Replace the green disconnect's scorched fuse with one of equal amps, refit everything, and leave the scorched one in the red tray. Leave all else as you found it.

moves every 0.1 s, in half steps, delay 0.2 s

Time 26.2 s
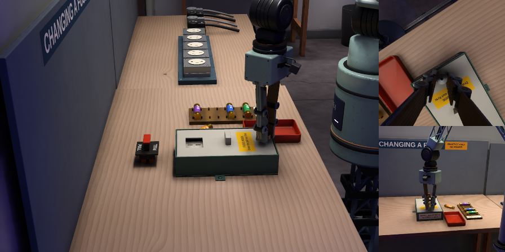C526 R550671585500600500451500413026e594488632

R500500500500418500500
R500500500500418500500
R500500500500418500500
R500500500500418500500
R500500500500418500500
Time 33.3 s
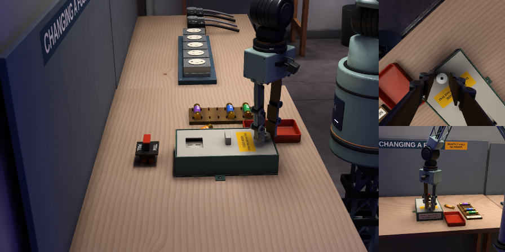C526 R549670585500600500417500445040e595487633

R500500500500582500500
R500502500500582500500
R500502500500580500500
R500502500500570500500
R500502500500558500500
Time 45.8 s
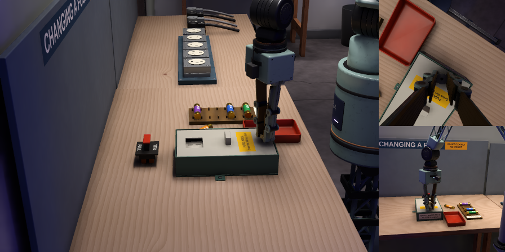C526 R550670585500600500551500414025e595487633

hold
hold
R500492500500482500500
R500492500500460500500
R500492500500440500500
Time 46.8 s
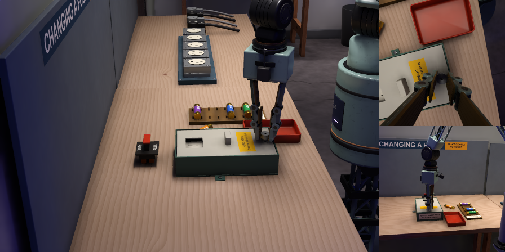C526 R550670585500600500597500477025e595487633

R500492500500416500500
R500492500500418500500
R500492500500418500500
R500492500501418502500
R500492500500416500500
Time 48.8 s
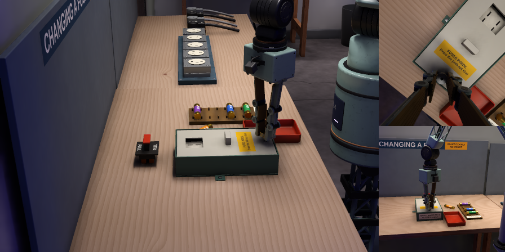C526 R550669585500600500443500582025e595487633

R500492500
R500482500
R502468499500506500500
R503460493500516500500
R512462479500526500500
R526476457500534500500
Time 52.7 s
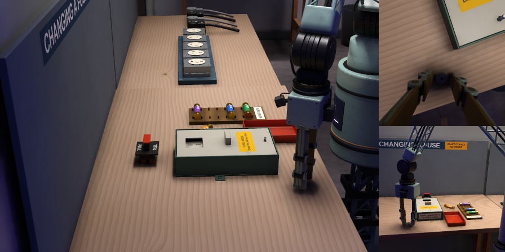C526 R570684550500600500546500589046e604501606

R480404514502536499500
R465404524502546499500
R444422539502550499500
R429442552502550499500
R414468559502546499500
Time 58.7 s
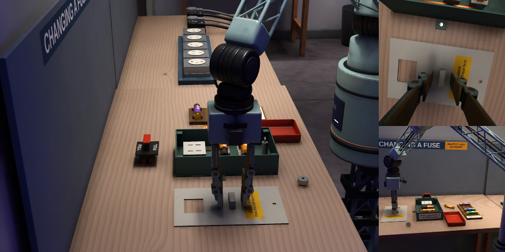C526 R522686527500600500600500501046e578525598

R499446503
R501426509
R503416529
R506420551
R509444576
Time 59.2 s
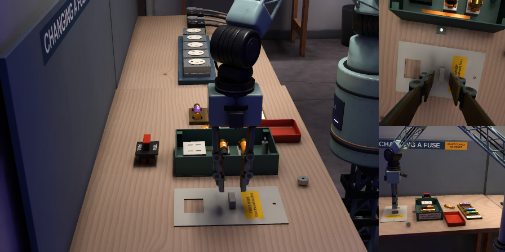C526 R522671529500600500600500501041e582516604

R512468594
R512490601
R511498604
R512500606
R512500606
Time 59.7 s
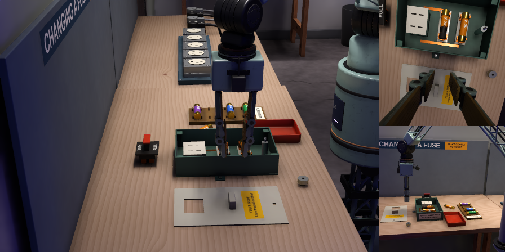C526 R525662553499600498600501501041e586500620

R512500599
R510502585
R507506559
R503510532
R501510512
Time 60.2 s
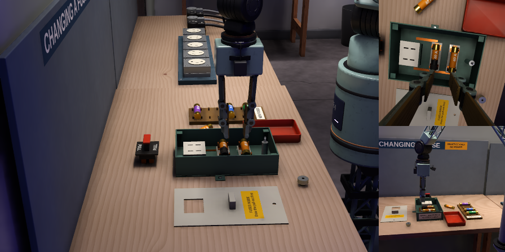C526 R528663577499600498600501501041e587491633

hold
hold
hold
R493506505
R487514509
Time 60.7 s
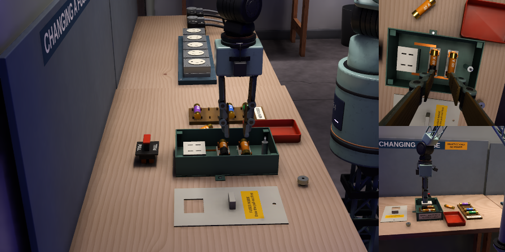C526 R528664579500600500600500501041e586492633

R477526516
R470534523
R470538523
R475538520
R486538512
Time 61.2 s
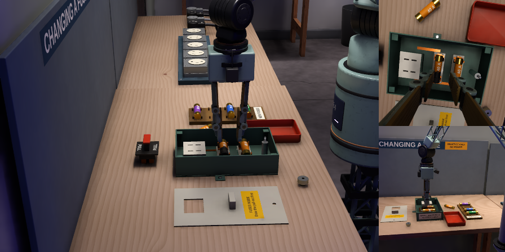C526 R522671583501600500600499501041e580496633

R495538506
R498530501
R500522500
R500512500
hold
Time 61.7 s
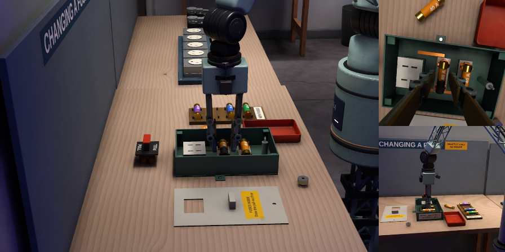C526 R520680585500600500600500501041e575501630

hold
R500500500500500500460
hold
hold
hold
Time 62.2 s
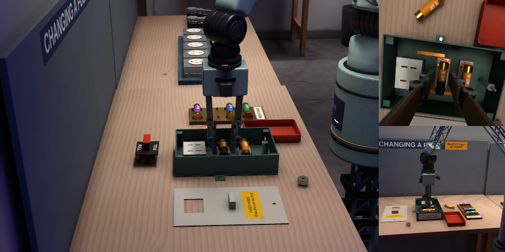C526 R520680585500600500600500501036e575501630

hold
hold
hold
hold
hold
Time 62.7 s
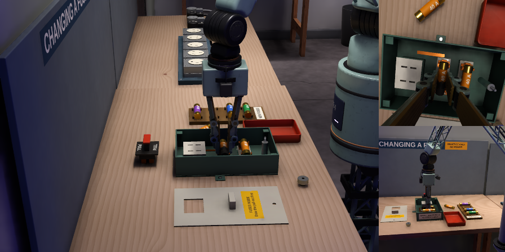C526 R520680585500600500600500501020e575501630

hold
R500490500
R500480500
R500466500
R500450500
R504426502
R511434509
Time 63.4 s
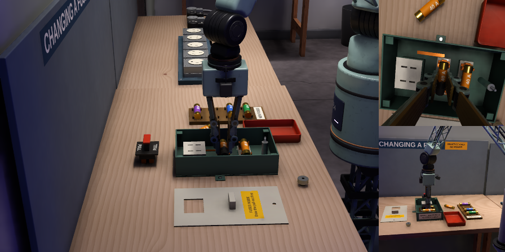C526 R520676585500600500600500501020e576499632

R527450528
R547454547
R563470563
R569490569
R572500572
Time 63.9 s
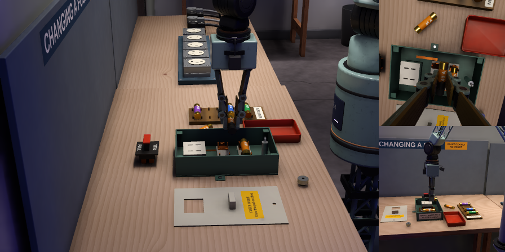C526 R529662594499600499600501501020e588486642

R573500574
R572500572
R572504572
R571512570
R565524567
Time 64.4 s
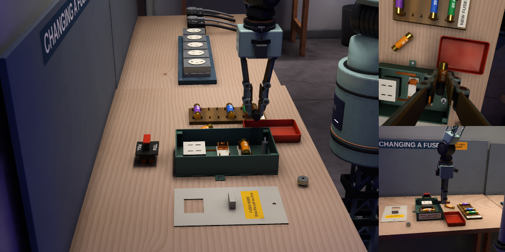C526 R549663613499600499600501501020e598478652

R550544551
R532558532
R515552514
R505534504
R501516502
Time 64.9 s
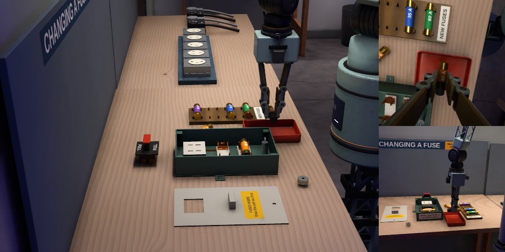C526 R560674624500600500600500501020e595479651

hold
hold
hold
R500508500
R500520500
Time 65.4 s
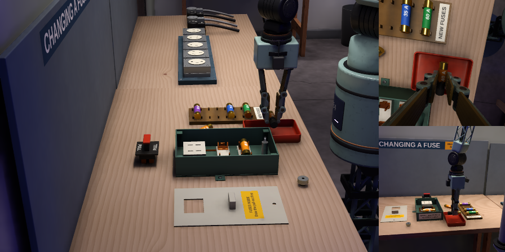C526 R560676624500600500600500501020e593481650

R500534500
R500542500
R500534500
R500522500
R500512500
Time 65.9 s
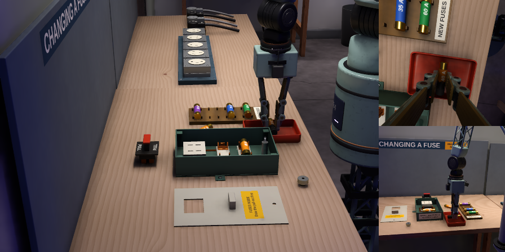C526 R560684624501600500600499501020e587486644

R500510500498500501514
R500506500500500500500
hold
hold
hold
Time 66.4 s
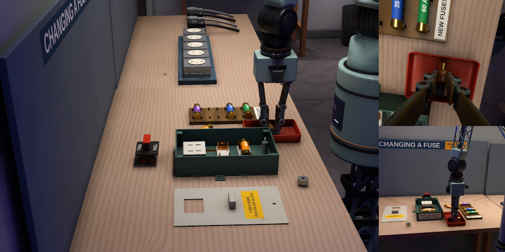C526 R560686624500600500600500501033e585488643

hold
hold
hold
hold
hold
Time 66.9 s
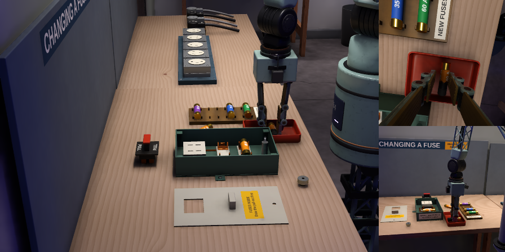C526 R560686624500600500600500501034e585488643

R502488499
R500474500500500500506
R500450500500504500500
R493432500500510500500
R477420502500520500500
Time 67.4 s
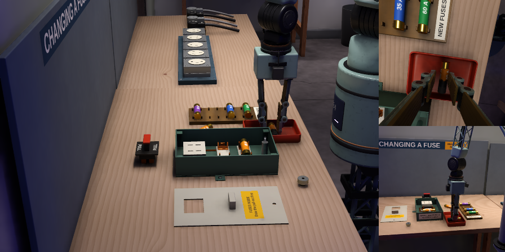C526 R560681624500600500600500500036e589484647

R456424504500530500500
R429448506502534499500
R409472505502532499500
R397494506502530499500
R397500506500528500500
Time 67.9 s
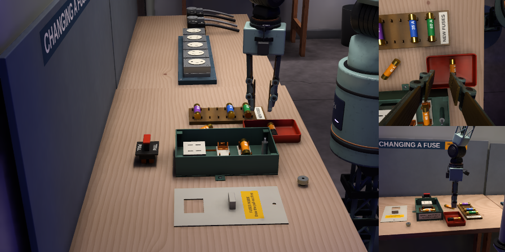C526 R546664625500600500597500475040e595477658

R397502506499528503500
R395502507501528504500
R398504507502528503500
R402512507502528503500
R421532506501528504500
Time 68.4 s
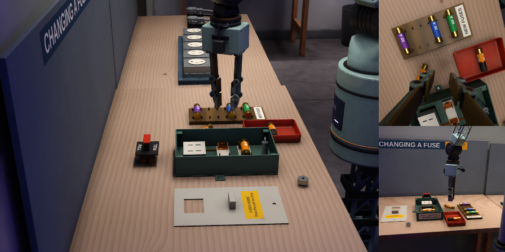C526 R519664627502600500587498451040e580485659

R445548504501528504500
R471546503501520504500
R488534501499512506500
R500516500
hold
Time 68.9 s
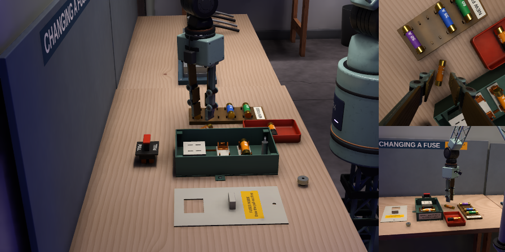C526 R506673628502600500576498435040e568493658

R500502500
hold
R500502500
R500510500
R498518501500502500500
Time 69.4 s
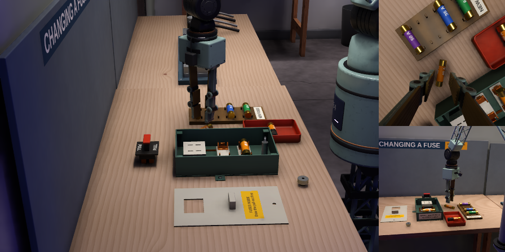C526 R506674628500600500575500434040e568493657

R497530502
R498538501500504500500
R498538501
R500536500
R500528500
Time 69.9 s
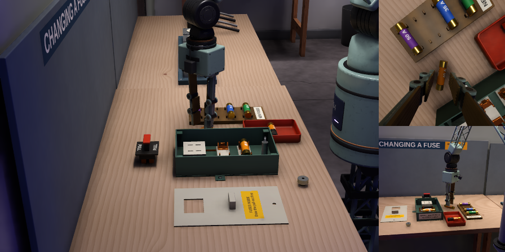C526 R506681628500600500574500432040e564497656

R500520500
R500510500
hold
hold
R500498500500500500460
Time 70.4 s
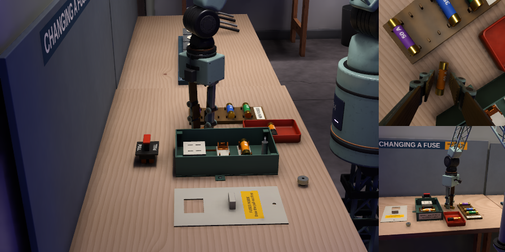C526 R506687628500600500573500432040e560501654

hold
R500500500
hold
hold
hold
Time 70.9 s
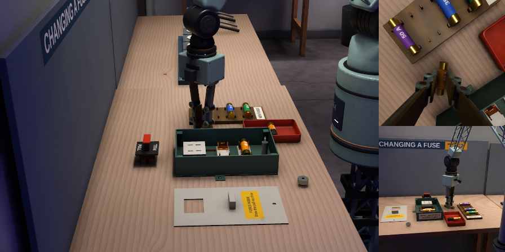C526 R506687628500600500573500432021e560501654

hold
hold
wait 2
R500488500
R500474500500498500500
R502448496500488500500
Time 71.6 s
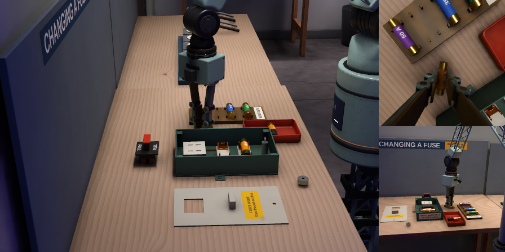C526 R506687628500600500573500432020e561500654

R504426488500478500500
R511414470502468499500
R516420450502462499500
R523440428502462499500
R530460413501464497500
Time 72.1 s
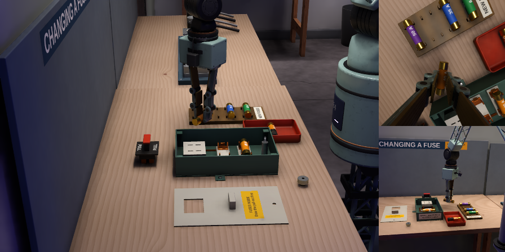C526 R507672625499600499583500444020e570492657

R533482404499466498500
R531496401499468498500
R534504401497468499500
R532510402497470499500
R527528423496470498500
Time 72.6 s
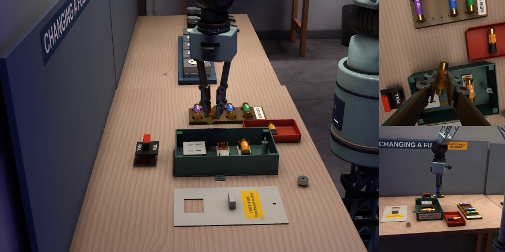C526 R515662603500600502597501474020e580490646

R518546446496472498500
R509548474496480498500
R504534492496490501500
R500518500496496501500
hold
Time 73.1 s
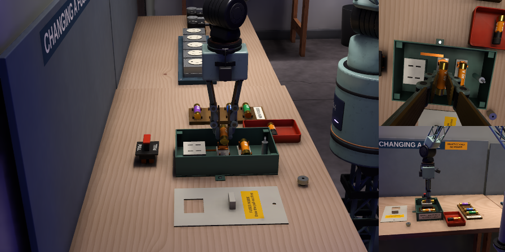C526 R520671585500600501600500500020e579497633

hold
hold
R500510500
R500520500
R500526500
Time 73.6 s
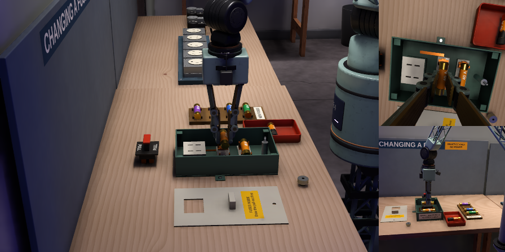C526 R520673585500600500600500501020e578497633

R500524500
R500518500
R500514500
R500512500
R500512500
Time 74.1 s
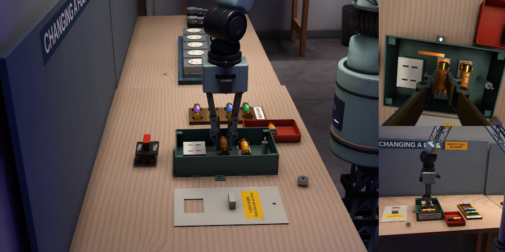C526 R520678585500600500600500501020e575500631

R500514500
R500516500
R500522500
R500528500
R500530500
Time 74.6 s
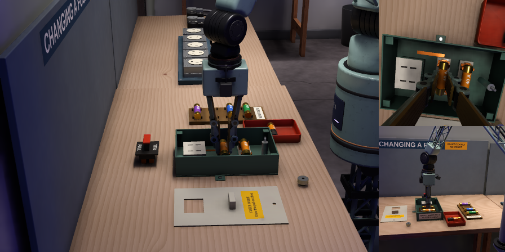C526 R520680585500600500600500501020e574501630

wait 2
R500522500
R500512500
R500504500
R500496500
R500494500
hold
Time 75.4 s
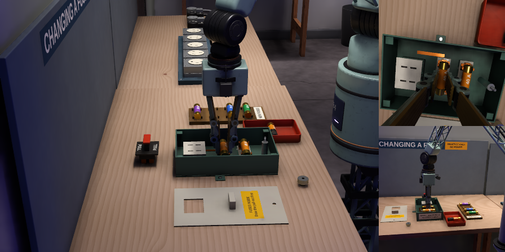C526 R520680585500600500600500501020e575501630

hold
R500494500500500500520
hold
hold
hold
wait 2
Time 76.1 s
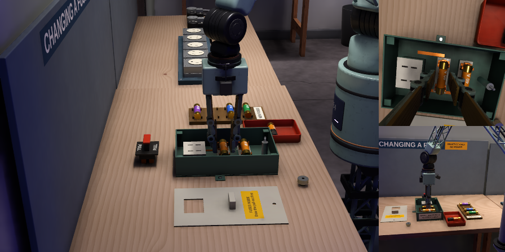C526 R520679585500600500600500501041e575501631

R500494500
R500484500
R502464499500500500506
R501440494
R500432476
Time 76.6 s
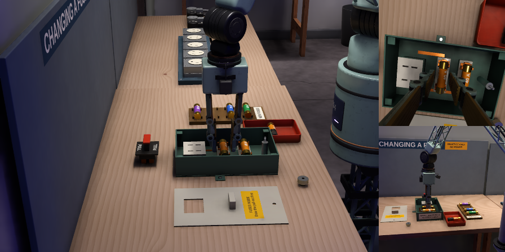C526 R520677585500600500600500501041e577499632

R502444447
R503470420
R503488406
R503498398
R503504396
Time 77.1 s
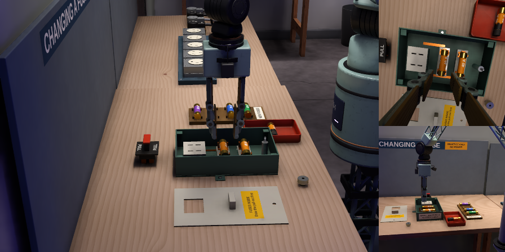C526 R521663572500600500600500501047e582497628

R503504396
R503502396
R503504396
R504508397
R502524411
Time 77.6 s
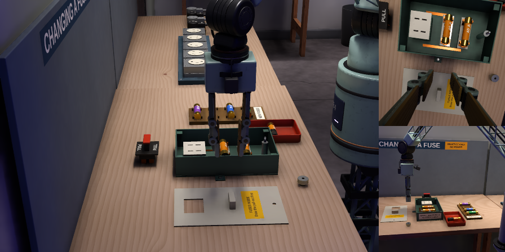C526 R521663545501600501600499501047e583508612

R501544434
R502554460
R500544483
R501524497
R499510503
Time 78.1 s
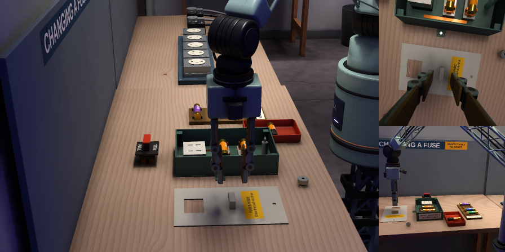C526 R522672527501600502600499501047e581520601

hold
hold
hold
R500514500
R500528500
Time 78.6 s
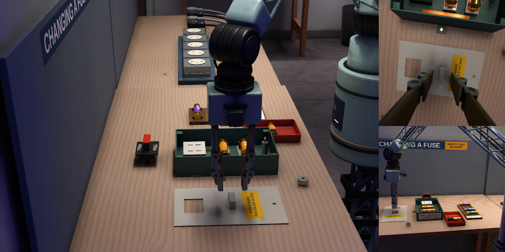C526 R522674527500600500600500501046e580519601

R500540500
R501542502
R501538502
R500530500
R500516500
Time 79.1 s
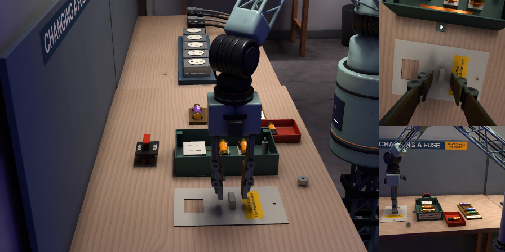C526 R522683527500600500600500501046e578524598

hold
hold
R500498500500500500460
R500500500500500500460
R500500500500500500460
